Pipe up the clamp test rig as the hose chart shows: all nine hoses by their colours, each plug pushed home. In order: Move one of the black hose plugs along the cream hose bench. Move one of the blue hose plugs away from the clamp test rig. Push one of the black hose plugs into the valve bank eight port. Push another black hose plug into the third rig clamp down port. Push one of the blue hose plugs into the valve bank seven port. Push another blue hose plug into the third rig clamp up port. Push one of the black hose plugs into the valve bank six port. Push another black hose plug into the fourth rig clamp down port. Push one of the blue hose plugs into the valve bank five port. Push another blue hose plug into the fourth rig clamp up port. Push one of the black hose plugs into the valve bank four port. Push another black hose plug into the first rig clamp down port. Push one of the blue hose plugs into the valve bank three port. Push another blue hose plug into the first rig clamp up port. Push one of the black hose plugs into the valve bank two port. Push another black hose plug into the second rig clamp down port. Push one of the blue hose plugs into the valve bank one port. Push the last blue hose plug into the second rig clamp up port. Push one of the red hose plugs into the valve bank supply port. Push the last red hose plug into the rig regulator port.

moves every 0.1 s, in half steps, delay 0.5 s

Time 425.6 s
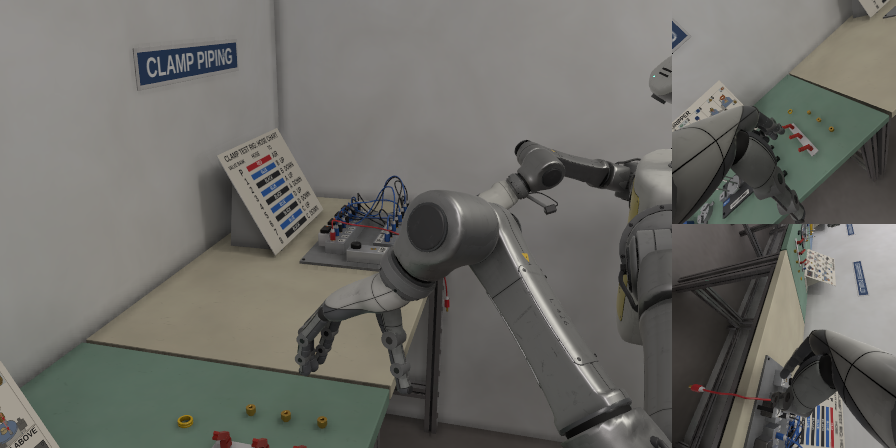C519 R579632611449570550430500428012t515530634i516571635m507547580r489544571e698610638 L506606417500600500589500455104t509510633i525388635m507387635r489387631e577612359

R503524506
R502510502
hold
hold
hold
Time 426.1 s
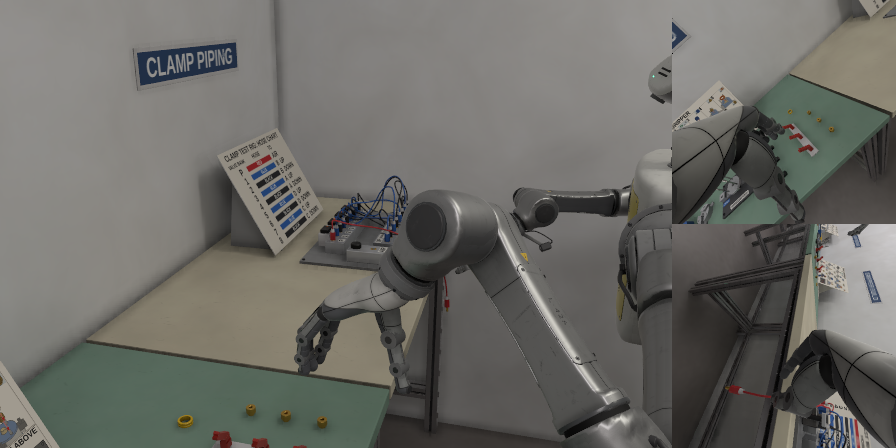C519 R580658615446570546436500423012t515530634i516571635m507547580r489544571e705619632 L506606417500600500589500455104t509510633i525388635m507387635r489387631e577612359

R500514502498498498500
R496532503497498496500
R495548505497498494500
R493556505497500494500
R493560505497500494500e481526495
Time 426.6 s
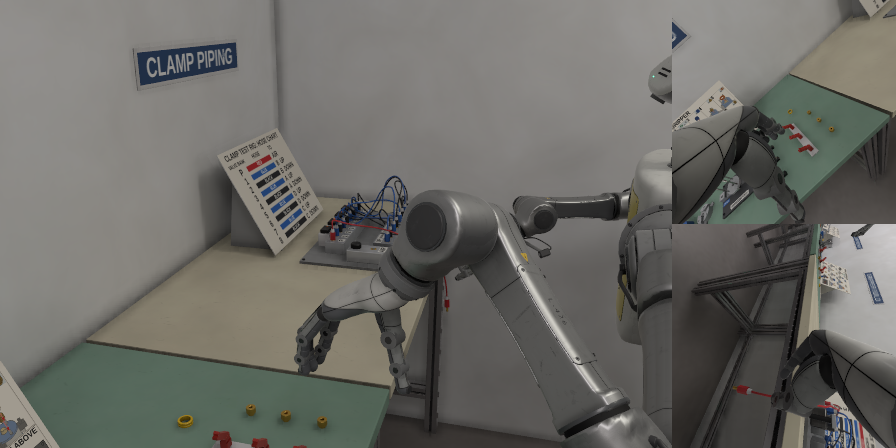C519 R581660615446570546436500423012t515530634i516571635m507547580r489544571e705620632 L506606417500600500589500455104t509510633i525388635m507387635r489387631e577612359

R491560508497498492500
R484550513497498494500
R477536518497498496500
R475520521
R481508518
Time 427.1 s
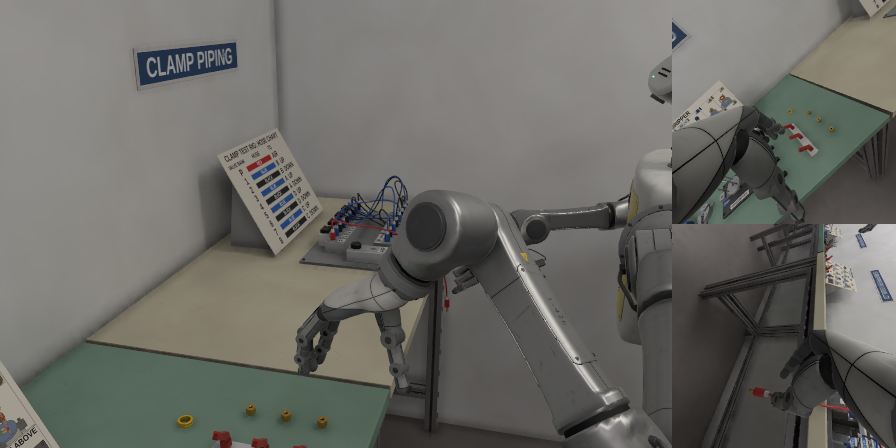C519 R579673616449574543437501423012t515530634i516571635m507547580r489544571e702626630 L506606417500600500589500455104t509510633i525388635m507387635r489387631e577612359

R488500510
R497498505
R500498502
hold
hold
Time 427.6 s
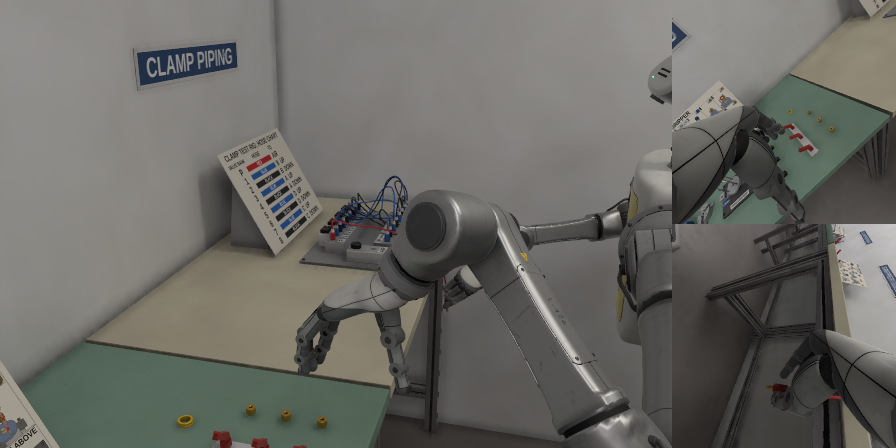C519 R573682621450577541438502422012t515530634i516571635m507547580r489544571e695630631 L506606417500600500589500455104t509510633i525388635m507387635r489387631e577612359

hold
R502498500500502502500t500502500i500499500
R502496500t501505500i500495500
Rt501505500
Rt501505500i501495500
Rt501504500i501495500
Rt501504500i501495500
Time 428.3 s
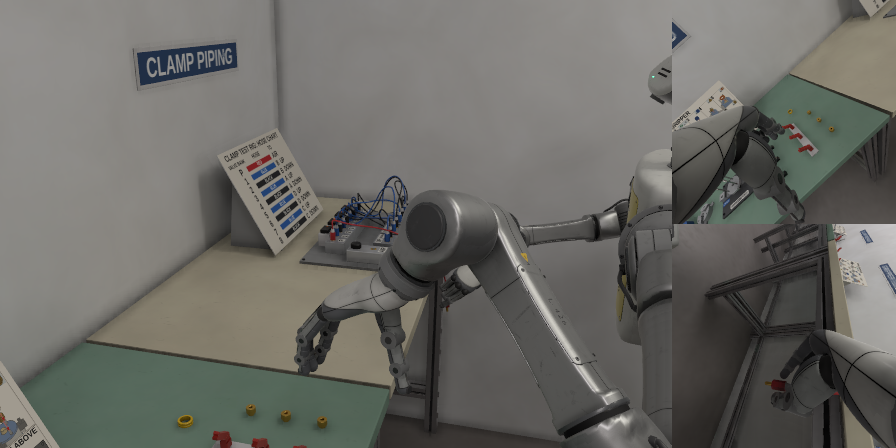C519 R572682621450577541438501422012t515531634i516571635m507547580r489544571e695631630 L506606417500600500589500455104t509510633i525388635m507387635r489387631e577612359

Rt501504500i500495500
Rt501507498i501493498
Rt502521491i503480491m500500497r500500498
Rt504533484i506468483r500500497
Rt504536482i507466481m500500496r500500497
